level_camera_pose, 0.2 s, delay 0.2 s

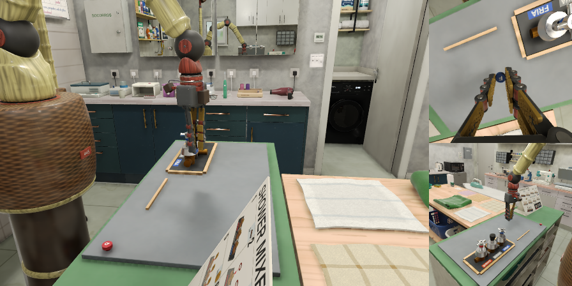R -64 278 781, 1 100 -1, 43 1 90, 20. Base. Camera 1307, -1 33 94, 100 2 0
R484569445501600499543501590020 B500500500

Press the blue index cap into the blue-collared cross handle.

R481563469501600499532500595013
